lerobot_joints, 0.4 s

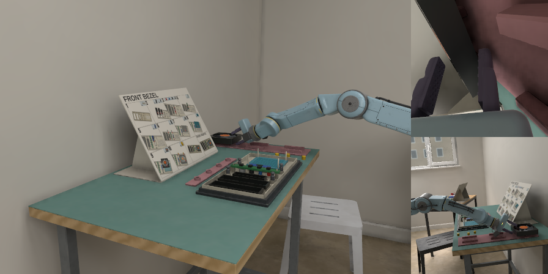R joints 17 69 10 46 -37 7 -66, 906 -200 22, 85 -18 -50, -49 11 -87, 40. Torso joints 418. Base. Camera 363 1166 352, 45 -87 -21, -89 -46 0
{"j1.pos": 17.1, "j2.pos": 69.2, "j3.pos": 10.0, "j4.pos": 46.0, "j5.pos": -36.8, "j6.pos": 7.0, "j7.pos": -65.5, "grip.pos": 56, "t1.pos": 417.9, "forward.pos": 0.0, "left.pos": 0.0, "turn_left.pos": 0.0}

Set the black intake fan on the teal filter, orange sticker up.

{"j1.pos": 17.6, "j2.pos": 70.6, "j3.pos": 12.3, "j4.pos": 43.2, "j5.pos": -37.7, "j6.pos": 9.2, "j7.pos": -67.7, "grip.pos": 0, "t1.pos": 417.8, "forward.pos": 0.1, "left.pos": 0.0, "turn_left.pos": 0.0}
